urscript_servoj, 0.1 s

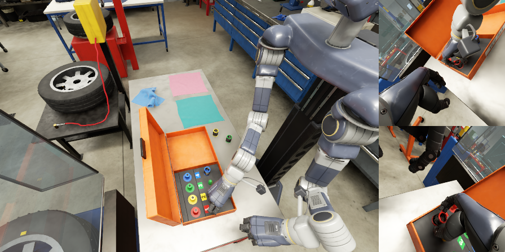R joints -64 40 19 65 -23 -66 18, 446 234 60, 1 1 -100, 87 50 2, 43, tips 15 18 124, 23 76 125, 7 76 125, -10 39 65, -21 39 60. L joints 69 21 -26 113 46 -108 -44, 375 358 144, 0 0 -100, -90 43 0, 33, tips 15 -23 125, 23 -71 126, 7 -71 125, -10 -40 66, -22 -39 60. Torso joints 625. Base. Camera 609 397 817, -16 -61 -77, -97 26 -1
servoj([-1.1211, 0.6900, 0.3255, 1.1272, -0.4064, -1.1476, 0.3186]) # right
rq_move(141) # right
set_thumb([0.015, 0.018, 0.124]) # right
set_index([0.023, 0.076, 0.125]) # right
set_middle([0.007, 0.076, 0.125]) # right
set_ring([-0.010, 0.039, 0.065]) # right
set_little([-0.021, 0.039, 0.060]) # right
servoj([1.1977, 0.3622, -0.4541, 1.9788, 0.7950, -1.8902, -0.7652]) # left
rq_move(167) # left
set_thumb([0.015, -0.023, 0.125]) # left
set_index([0.023, -0.071, 0.126]) # left
set_middle([0.007, -0.071, 0.125]) # left
set_ring([-0.010, -0.040, 0.066]) # left
set_little([-0.022, -0.039, 0.060]) # left
set_torso([0.625])
set_base([0.000, 0.000, 0.0000])

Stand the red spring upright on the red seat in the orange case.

servoj([-1.1209, 0.6927, 0.3248, 1.1270, -0.4060, -1.1500, 0.3174]) # right
rq_move(137) # right
set_index([0.023, 0.078, 0.125]) # right
set_ring([-0.010, 0.040, 0.066]) # right
servoj([1.1978, 0.3623, -0.4540, 1.9780, 0.7951, -1.8900, -0.7656]) # left
rq_move(168) # left
set_little([-0.021, -0.039, 0.060]) # left
